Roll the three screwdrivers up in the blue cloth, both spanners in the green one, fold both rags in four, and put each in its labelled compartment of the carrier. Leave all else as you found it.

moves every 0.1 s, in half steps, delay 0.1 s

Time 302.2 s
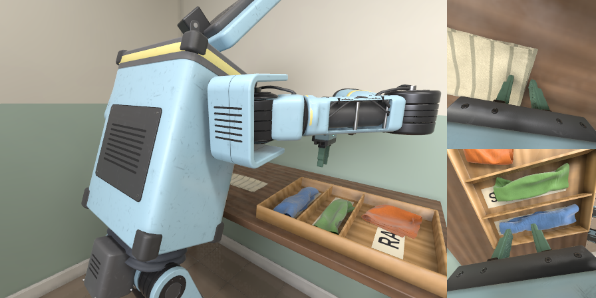C513 R595563447500600500435500424040e601509370 L496605529504600497422505562033e417537531

L501506496500500500494
L501506496
L501506498499500502493
L501508496
L501508498501500502496
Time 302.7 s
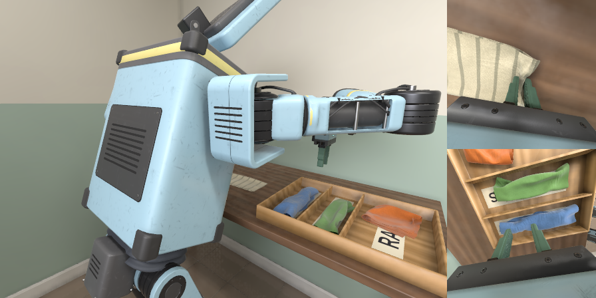C513 R595563447500600500435500424040e601509370 L497604528504600497422505563012e418538531

hold
hold
L499508498
hold
hold
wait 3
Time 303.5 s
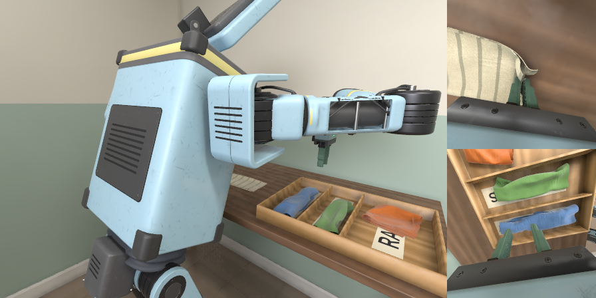C513 R595563447500600500435500424040e601509370 L497604528504600498422504563006e419538531

hold
L501500498
L503492495
L508482492499500502495
L513474491
L516470488500500500500
L518470486
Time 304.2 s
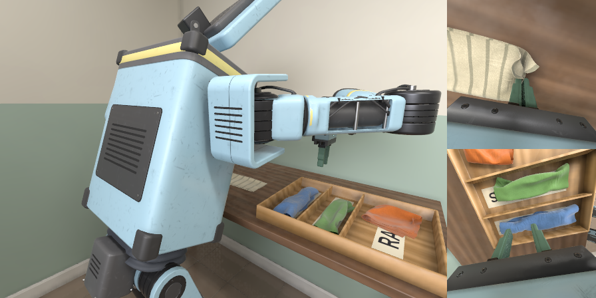C513 R595563447500600500435500424040e601509370 L499600526502600498422503563003e421537531

L522470485
L525470484
L528470478e530484504
L531470475
L536468472502500501500
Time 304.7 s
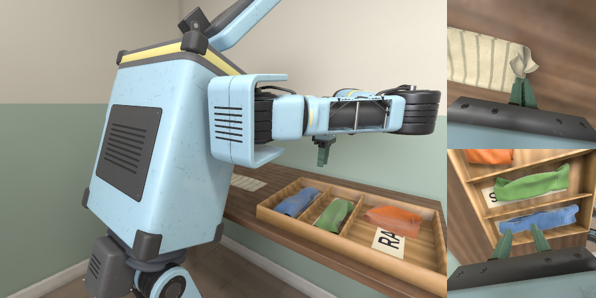C513 R595563447500600500435500424040e601509370 L506592521503600498422503563003e427534532

L541468471501500502500
L541472471501500502500
L536476472
L526482478502500501500
L518488486
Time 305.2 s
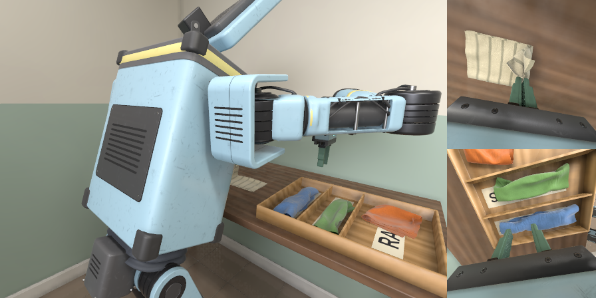C513 R595563447500600500435500424040e601509370 L516584513501600499422501563003e439531531

hold
L502498499
hold
hold
L516506488503500505500
L529510477506500508500
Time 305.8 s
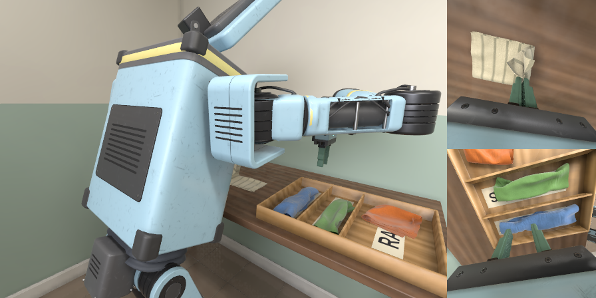C513 R595563447500600500435500424040e601509370 L518583512500600500422500562003e442531531

L534512472508500508500
L534512474508500508500
L531512475508500508500
L531512477508500508500e554494477
L528514478508500508500
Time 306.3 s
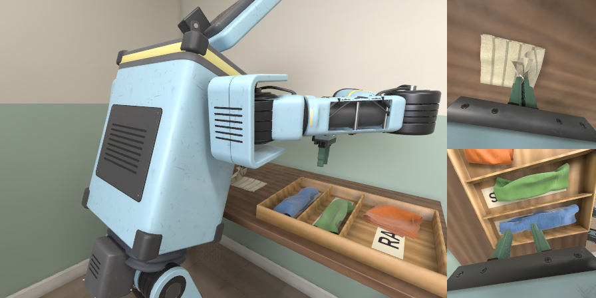C513 R595563447500600500435500424040e601509370 L527586504492599507422489562003e456532525

L529514477508500508500
L527518476508500508500
L529520477506502510500
L529524477506502510500
L529526475508500508500
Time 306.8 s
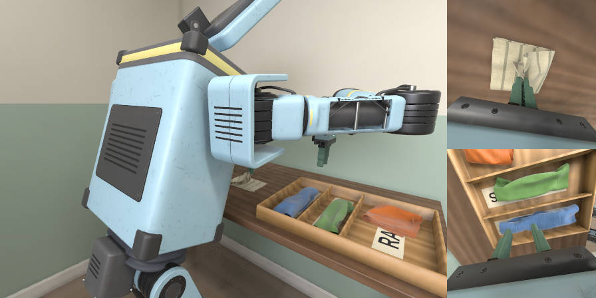C513 R595563447500600500435500424040e601509370 L535591498483598514424478561003e470532518

L526524478508500508500
L523522481508500508500
L518518486508500508500
L511512490506500508500
L505504495503500503500
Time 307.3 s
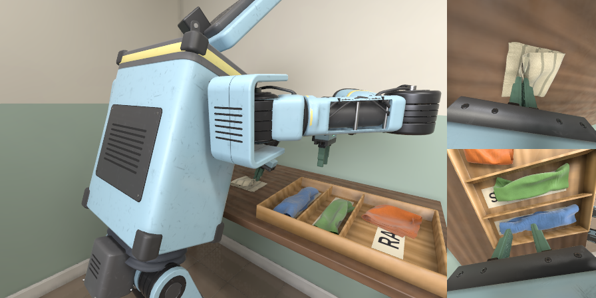C513 R595563447500600500435500424040e601509370 L541597493475595521426467559003e481535507

L502502499502500501500
hold
hold
L504508493
L510514486501500502500
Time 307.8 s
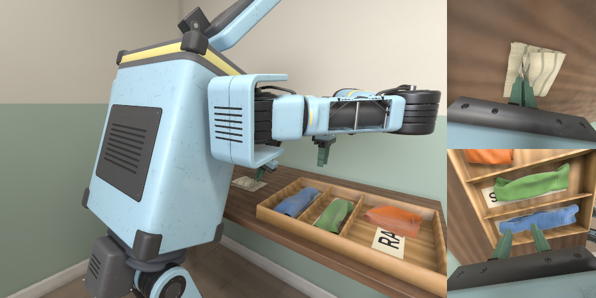C513 R595563447500600500435500424040e601509370 L542597493474594522426466559003e483535505

L510514484
L509510488502500501510
L506506493500500500506
L503502497500500500507
hold
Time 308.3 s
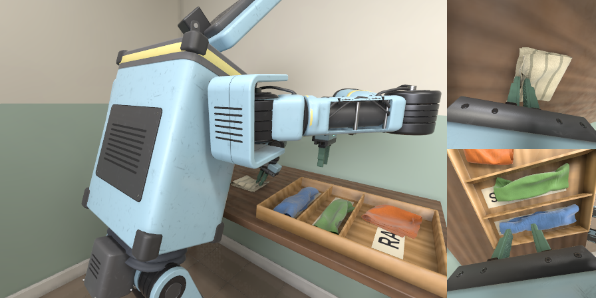C513 R595563447500600500435500424040e601509370 L544600490473594523427465558008e486537501

L502500501499500498511
L502500501
L502502499
L508502492497500497500
L514502487495500495500
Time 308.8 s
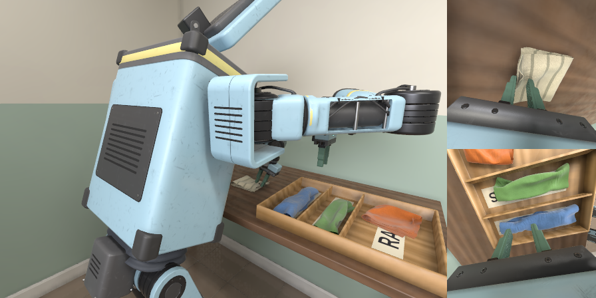C513 R595563447500600500435500424040e601509370 L545600489474594522426466559022e486537501

L521502483494500492500
L524502479494500492500
L522500481493500494500
L516498488494500492500e502494501
L505482495490500489500
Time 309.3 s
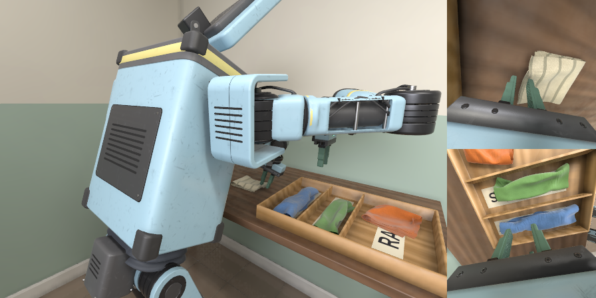C513 R595563447500600500435500424040e601509370 L550601484480597516424475560022e488538499

L495462503489500487503
L490452506488500484500
L493454504488500484500
L495472503492500492500
L498490501497500497500
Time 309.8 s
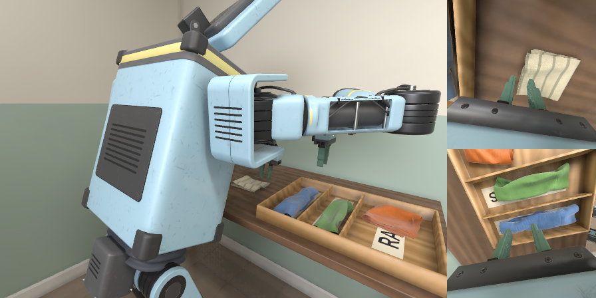C513 R595563447500600500435500424040e601509370 L549591485493600506422491562025e481534508

hold
hold
R490502514 L470482521498504499503
R478506527 L441462543497510497507
R472508536 L430454554495512497500e425476565
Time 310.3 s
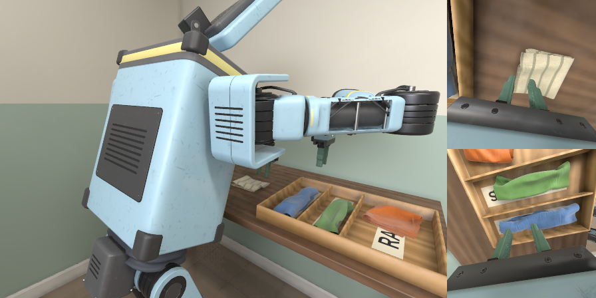C513 R594563448499600500435500424040e601509371 L545587488495600505424493564032e477534511

R472510536 L431456552495512497504
R472512534 L434458547497510497500
R470512536 L435460543497510497504
R467514539 L437466543497512497500
R467516541e490500545 L437470542497512497500
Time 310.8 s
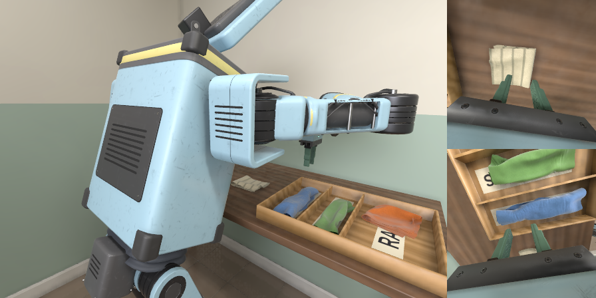C513 R586566458500600500435500424040e600511382 L526576501499600501431498572040e456529526

R464518544 L438472540496510499500
R460520550500500500500 L439474536498508499505
R455530554498500501500 L437478535499506502500
R449532561 L433476536499506502500
R443536566499498502500 L430476538500506500500
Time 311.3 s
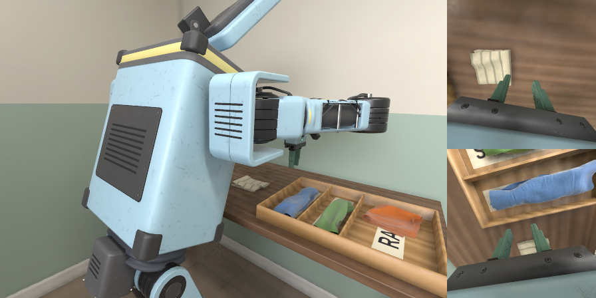C513 R575573472499600499435498424040e596513397 L509569511500600500437500578045e437525532

R441540567499498502500e461518577 L431478536500506500505e426480507
R441542567498498501500e455518577 L433478534500506500500
R442542570e449522576 L433478534499508502500
R443542568 L436480531501508502500
R444540564499500502500 L441482528500506500505
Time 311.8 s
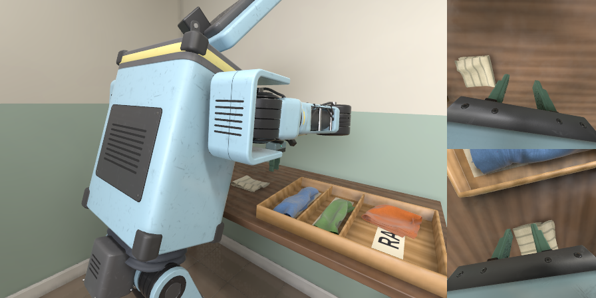C513 R559584491498600497436496423040e585519418 L490563521500600500443500582050e416521534

R447536559499498502500 L446484525500506500500
R453534554499498502500 L451488522499506502500
R461530548 L458490518499506502500
R469526539500500500500 L467490516500508500505
R479518525500498500500 L477492510500508500500
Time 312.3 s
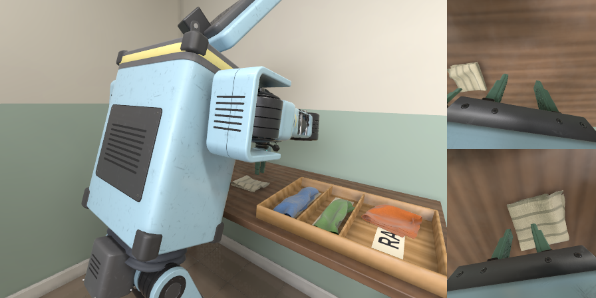C513 R546593506496600496437494423040e568526433 L477559527500600500448500585060e401519531

R486510515499498502500 L486496507500506500500
R494504507
R499502502
hold
hold
R500514500498500499500
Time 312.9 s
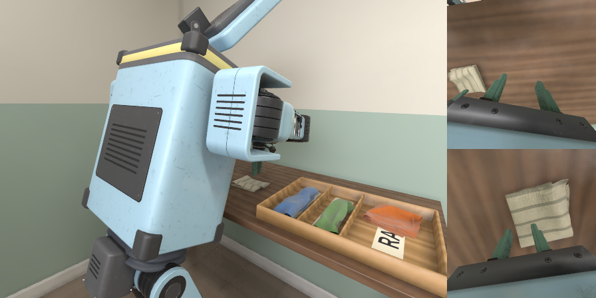C513 R543595509495600495438493422040e562528437 L474558528501600500451501587060e398518530

R501528498498500501500
R501532498e491512504
R500526500e491508504
R500520500500500500500e493508502
R501520498
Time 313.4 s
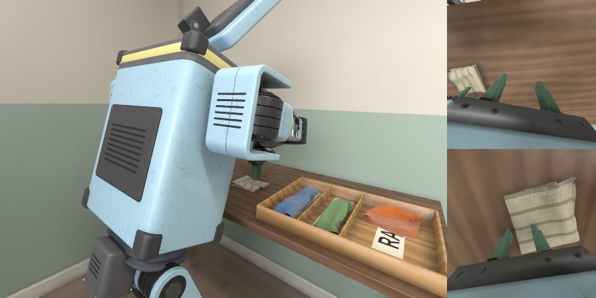C513 R543601509494600494438492422040e560531438 L474558528501600500451500587060e398518530

R500514500
R499508502
hold
hold
R500502500
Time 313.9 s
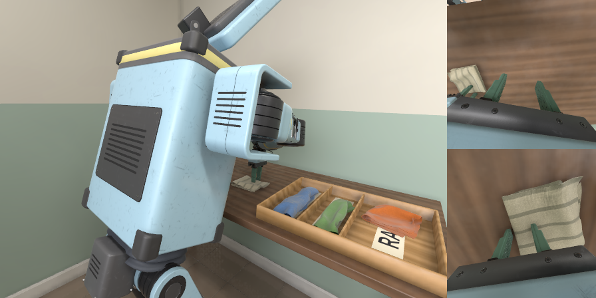C513 R543604509495600494438492422040e559533438 L474558528500600500451500587060e398518530

hold
R500502500499500502495
R498502499
R497502497500500500494
hold
R497502497498500501494
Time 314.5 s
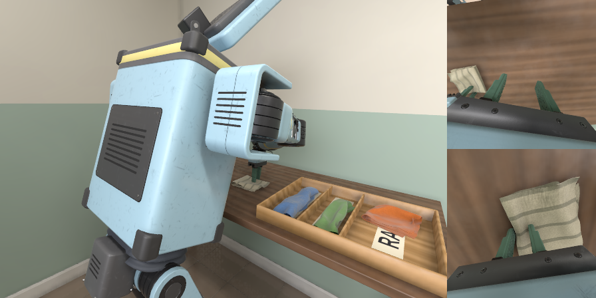C513 R543604508494600494438492422029e560533438 L474558528500600500451501587060e398518530

R497502497
R497504497500500500494
R497504495500500500500
R499504496500500500494
hold
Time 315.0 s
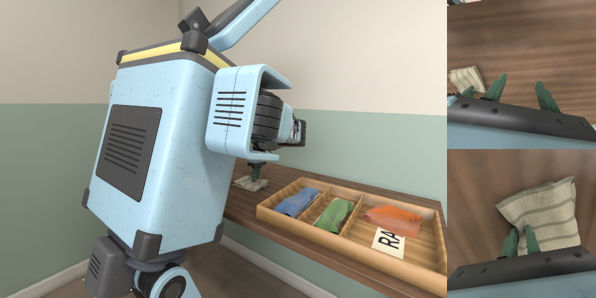C513 R542604508494600493438491422013e560533438 L474558528500600500451501587060e398518530

R501504498498500499495
hold
R499504498499500502500
hold
hold
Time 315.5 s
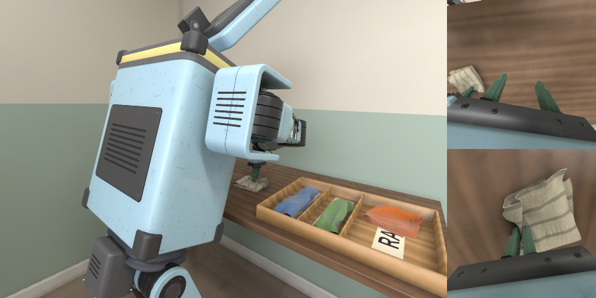C513 R542604507493599493438490422008e560533438 L474558528500600500451501587060e398518530

hold
hold
R501502498
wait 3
R500500500501500498500
R500496500
R501492498502500499500
R497484495505500497500
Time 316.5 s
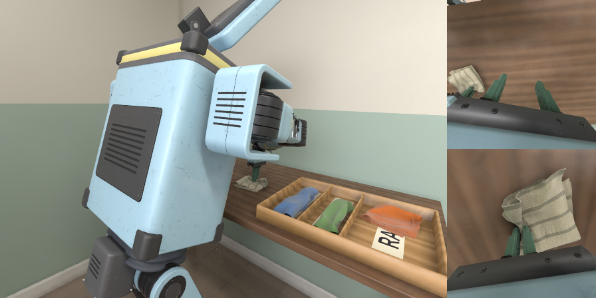C513 R542603507494600493438491422008e560533437 L474558528500600500451501587060e398518530

R492474490505500495500
R487464486505500495500
R486460482505500495500
R488466484505500495500
R488474489505500497500
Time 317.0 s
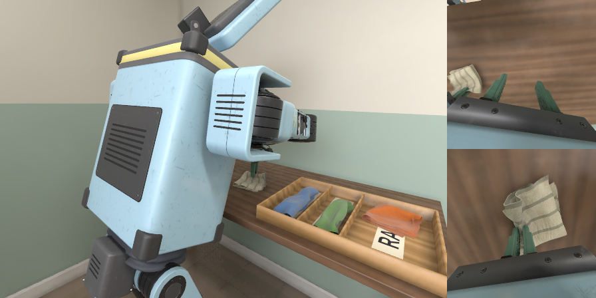C513 R539595504499600499437498422008e567528434 L474558528501600500451501587060e398518530

R495486495502500499500
hold
hold
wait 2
R487486486500502500500e507484498
R478472474
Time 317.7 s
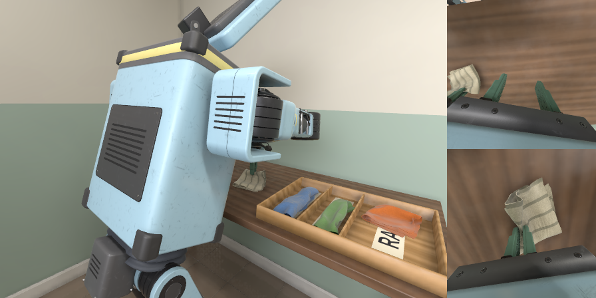C513 R538593503500600500437500422008e569526433 L474558528500600500451501587060e398518530

R477464471
R478464474
R480462480500502500500
R486460484
R490454483498502499500
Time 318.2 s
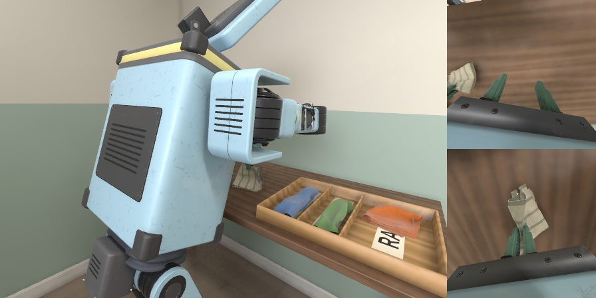C513 R532583496500600501436501423008e573520431 L474558528500600500451501587060e398518530

R494448482
R499444481499502502500e513466489
R501446480
R502456484500502500500
R503468490
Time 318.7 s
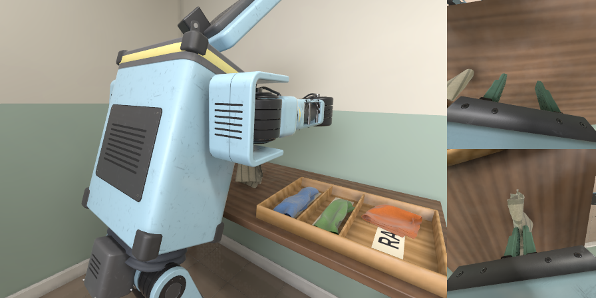C513 R531569491500600500435500424008e576512428 L474558528500600500451501587060e398518530

R503484495
hold
hold
hold
hold
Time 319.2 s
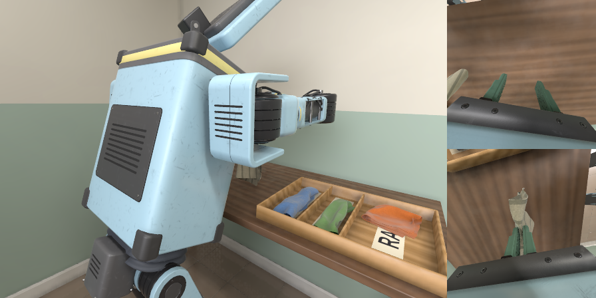C513 R531565489500600500435500424008e577510427 L474558528500600500451501587060e398518530

hold
hold
hold
R515482481
R530464462
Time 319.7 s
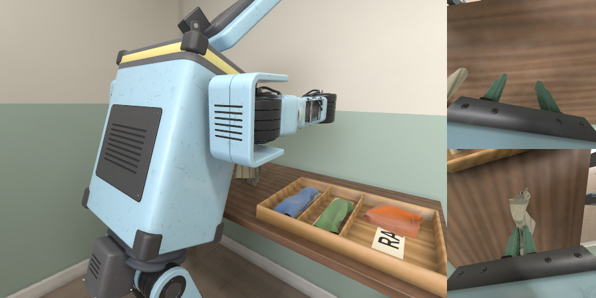C513 R531565489500600500435500424008e577510427 L474558528500600500451501587060e398518530

R539456454
R537460452
R537464454e533476453
R535470451
R536478448
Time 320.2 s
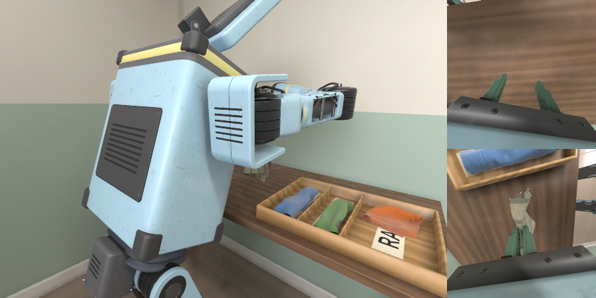C513 R541555478500600501435500424008e586505415 L474558528500600500451501587060e398518530

R539484446
R539492444
R539498440
R540502436e526500430
R540500434
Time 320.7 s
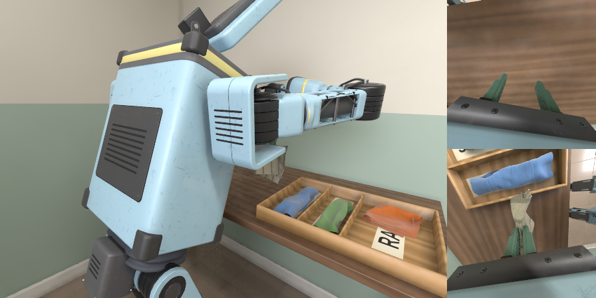C513 R551551462500600501435501424008e595504399 L474558528501600500451501587060e398518530

R539498430
R540500426
R541500422
R539500421
R540500419e503506402
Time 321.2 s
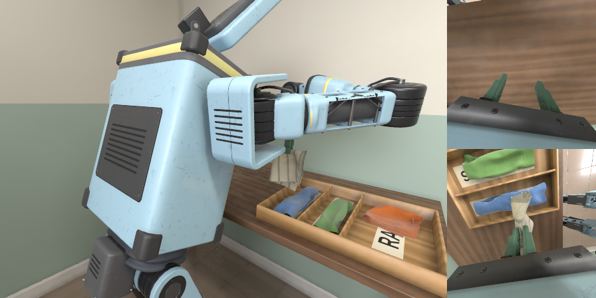C513 R562551442500600501435500424008e601506376 L474558528501600500451501587060e398518530

R540500417e495504400
R540500417e489508400
R538500417e481508400
R538500419
R540498419
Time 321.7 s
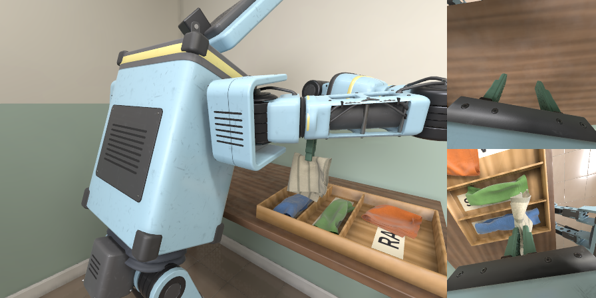C513 R573552420500600501435500424008e599508348 L474558528500600500451501587060e398519530

R538502419
R537500421
R536498425
R536498427
R533500430
